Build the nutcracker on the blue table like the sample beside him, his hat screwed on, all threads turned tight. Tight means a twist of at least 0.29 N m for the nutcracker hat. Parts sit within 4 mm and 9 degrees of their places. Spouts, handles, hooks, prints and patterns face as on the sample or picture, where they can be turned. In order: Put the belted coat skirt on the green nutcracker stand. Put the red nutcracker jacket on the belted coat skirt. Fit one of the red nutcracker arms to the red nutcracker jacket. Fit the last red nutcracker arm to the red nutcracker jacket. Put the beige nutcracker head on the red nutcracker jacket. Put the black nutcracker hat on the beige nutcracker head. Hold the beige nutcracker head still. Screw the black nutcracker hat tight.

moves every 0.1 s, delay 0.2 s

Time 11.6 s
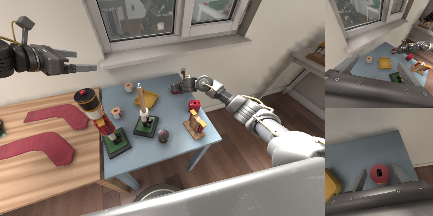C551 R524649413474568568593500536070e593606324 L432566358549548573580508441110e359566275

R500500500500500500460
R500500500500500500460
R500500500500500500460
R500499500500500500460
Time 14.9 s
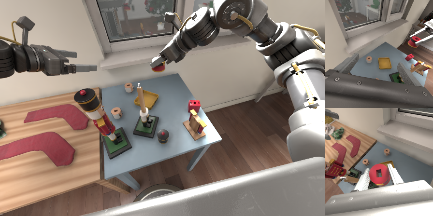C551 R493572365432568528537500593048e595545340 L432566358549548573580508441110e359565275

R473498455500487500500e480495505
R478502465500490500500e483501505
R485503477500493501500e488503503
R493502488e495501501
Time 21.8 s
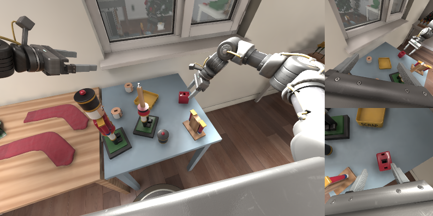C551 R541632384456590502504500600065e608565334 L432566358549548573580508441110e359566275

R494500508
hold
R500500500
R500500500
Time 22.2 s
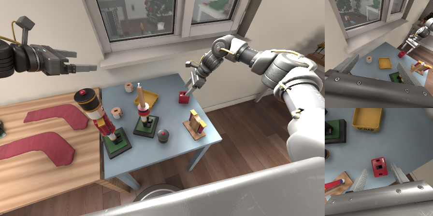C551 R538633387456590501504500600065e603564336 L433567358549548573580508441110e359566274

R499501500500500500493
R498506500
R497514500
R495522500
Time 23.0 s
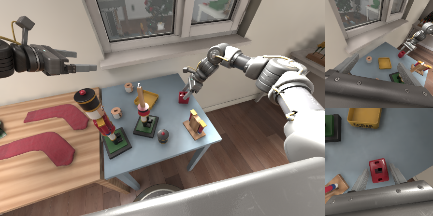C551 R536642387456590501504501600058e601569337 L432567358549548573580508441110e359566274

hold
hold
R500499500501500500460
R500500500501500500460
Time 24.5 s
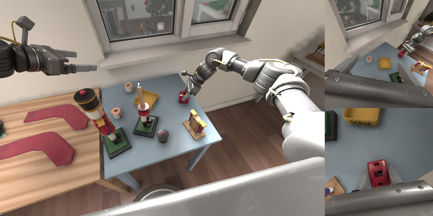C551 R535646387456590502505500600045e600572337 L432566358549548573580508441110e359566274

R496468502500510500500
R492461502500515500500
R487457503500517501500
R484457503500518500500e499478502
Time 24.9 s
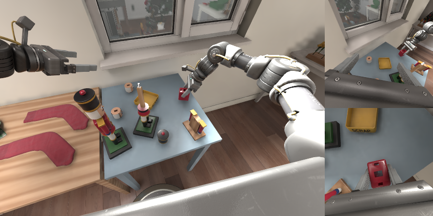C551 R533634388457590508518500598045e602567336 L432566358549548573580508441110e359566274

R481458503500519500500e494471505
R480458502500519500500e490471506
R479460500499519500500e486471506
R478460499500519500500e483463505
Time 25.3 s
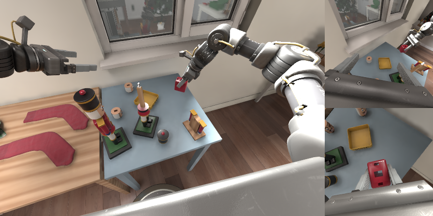C551 R527618389460590518541500591045e601559337 L432566358549548573580508441110e359565274

R477461497500519500500e480461504
R476461494500518500500e477457502
R476462492500518500500e474452499
R477463490500519500500e473448495
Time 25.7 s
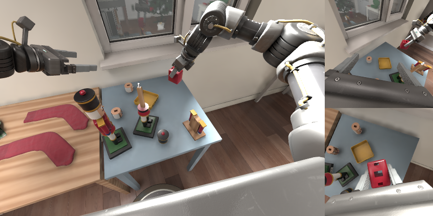C551 R516599388467590529567500575045e592540340 L432567358549548573580508441110e359566274

R477464487500519500500e470448491
R478465484500519500500e467448487
R479467480500519500500e466451484
R478468477499519500500e464453481
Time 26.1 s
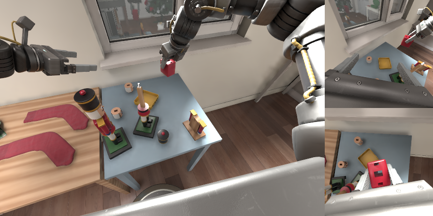C551 R508586384475590537582500557045e583524338 L433566358549548573580508441110e359565275

R479471473499519500500e462454476
R480474470500519500500e462458473
R481477467500519500500e463462471
R482480464500519500500e463465469
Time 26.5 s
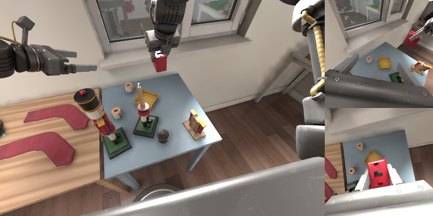C551 R499573374486590542595500532045e568503330 L433567358549548573580508441110e359566274

R483486462500519500500e463472469
R483490460500519500500e463477468
R482495460500519500500e462482469
R481499462499518500500e461486470
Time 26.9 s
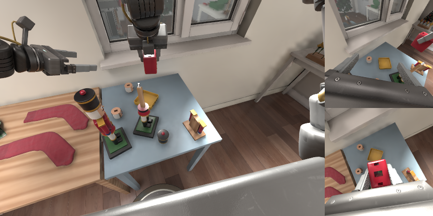C551 R490566356499590544600500501045e548487314 L433566358549548573580508441110e359566275

R483503470499515500500e467491475
R486504481500510500500e475497484
R493503491500505500500e487500493
hold
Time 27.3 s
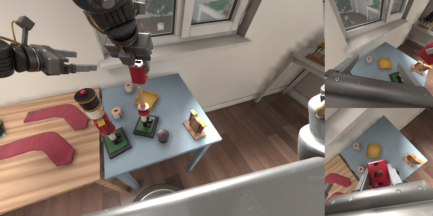C551 R484566344509590543598500481045e537483305 L433566358549548573580508441110e359566275

R501500500
hold
R500500499
R500506500
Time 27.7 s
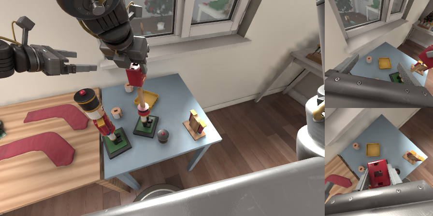C551 R482567343510590543598500478045e533483303 L432567358549548573580508441110e359566274

R500512500
R500515500
R500514500500500501500
R500513500
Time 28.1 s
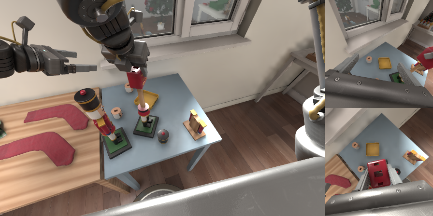C551 R482571343510590543598500478045e532485305 L432567358549548573580508441110e359566274

R501514499
R501520499
R500528500
R500537501
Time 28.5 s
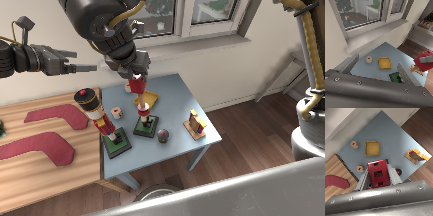C551 R482576343509590543598501478045e532487307 L432567358549548573580508441110e359566275

R500543500e486522513
R500540500
R500536499
R501525500
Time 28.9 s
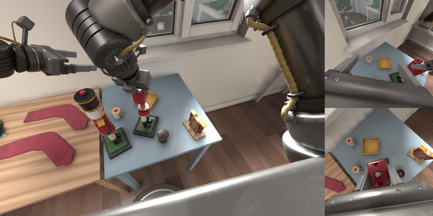C551 R482593343509590543598500478045e528495313 L432567358549548573580508441110e359566274

R501517499
R500508499
hold
hold
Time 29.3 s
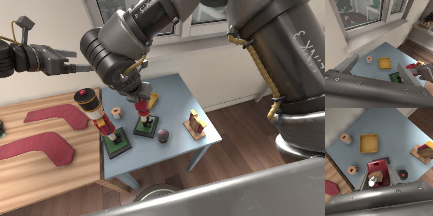C551 R482602343509590543598501478045e524502317 L433566358549548573580508441110e359566274

hold
R500500500
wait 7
R500500500500500500516
hold
hold
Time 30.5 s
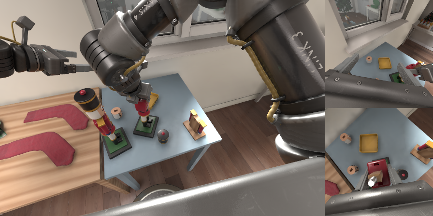C551 R482602343509590543598500478045e524502317 L432566358549548573580508441110e359566275

hold
hold
R500495497
R499487494
R501477487499499500500
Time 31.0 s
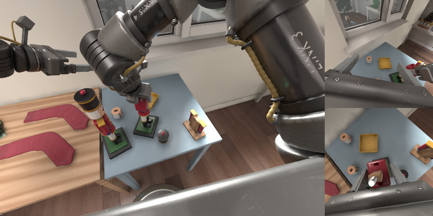C551 R482602343509590543598500478061e524502316 L433566358549548573580508441110e359566275

R504468479497496500480
R517474474495492501500
R535489474493489501500
R547504480491487501500e553492515
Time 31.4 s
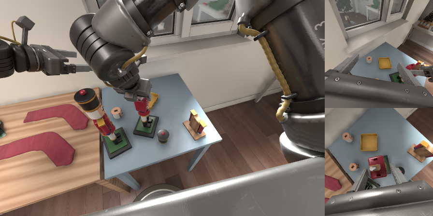C551 R483594337508591541598500481061e527496313 L433567358549548573580508441110e359566274

R552513488490487500500e557500520
R552518495491487500500e558509522
R551521500491487499500e560517523
R549522506491486499500e560522521
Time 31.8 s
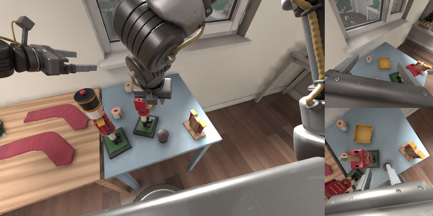C551 R499593329500595532600500498041e548492318 L432566358549548573580508441110e359566275

R548524513491486499500e560526518
R545524518491487498500
R543525522491487497500
R538525524492487497500
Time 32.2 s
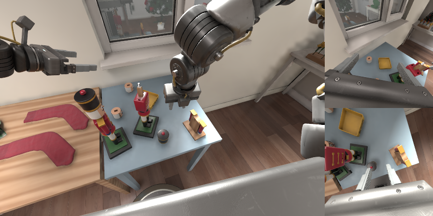C551 R520602331496598519598500518041e573500327 L432566358549548573580508441110e359566275

R534526526493487497500
R526523522494489498500
R517520515495492498500e512523507
R508513508e505518506
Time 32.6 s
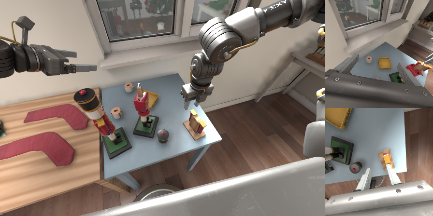C551 R538615343498600505592500538041e593515332 L432566358549548573580508441110e359566275

R503506503500498499500e502509503
hold
hold
hold
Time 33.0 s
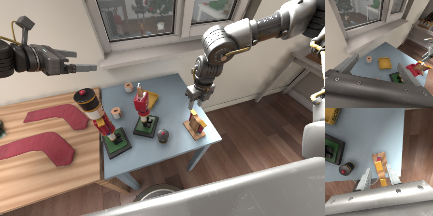C551 R542619346499600501590500544041e595520333 L432566358549548573580508441110e359566274

R500501500500500500493
R499507500
R499514500
R499522500
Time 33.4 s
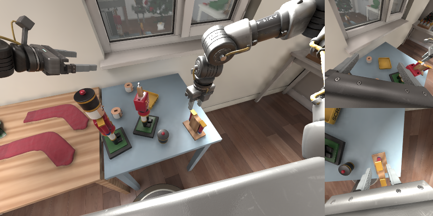C551 R542619346499600502590500544041e595520333 L432566358549548573580508441110e359566275

R499526501
R500524500
R500519500500499500500
R500510500
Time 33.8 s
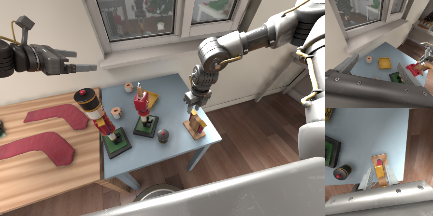C551 R541629346499600501590500544034e593526336 L432566358549548573580508441110e359566275

R500503500
hold
R500500499500500500465
hold
hold
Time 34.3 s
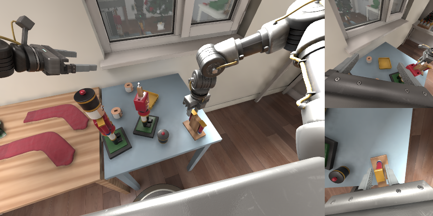C551 R541633346499600501589500545034e593530337 L433566358549548573580508441110e359566275

hold
hold
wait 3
R500493500
R500486500
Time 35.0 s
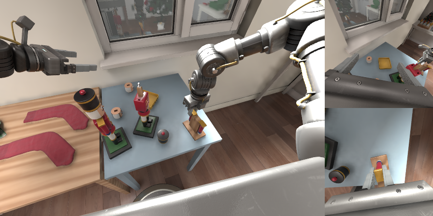C551 R541633346499600501589500545020e593530337 L432566358549548573580508441110e359566275

R499482501500501500500
R497481503500502500500
R490476504500506500500e492481496
R480470505500509500500
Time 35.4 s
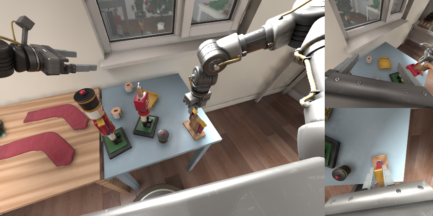C551 R541628346499600502590500544020e593527336 L432566358549548573580508441110e359566275

R470464500500512500500
R463463494500514500500
R459463491501515500500
R457466492501515500500
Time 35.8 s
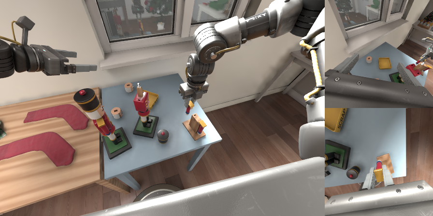C551 R533616347499600502594501533020e587518335 L432567358549548573580508441110e359566274

R455469495500515500500e460480494
R452471499500515500500e456482493
R452476506500515500500e455488493
R451479513500515500500
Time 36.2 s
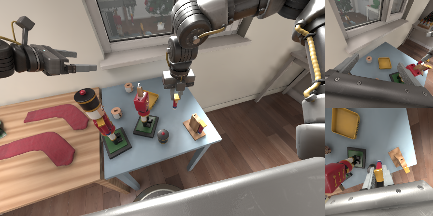C551 R515601344500600503599500511020e572509333 L432566358549548573580508441110e359566275

R453486518500514500500
R456491520501513500500
R467498513501510500500
R478502503501507500500
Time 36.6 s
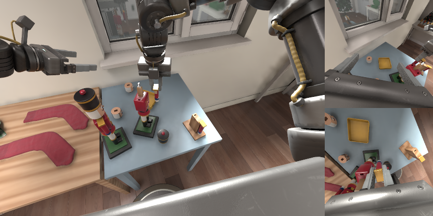C551 R495592349501600502599500489020e552506330 L433566358549548573580508441110e359565275

R490502499501504501500
hold
hold
hold
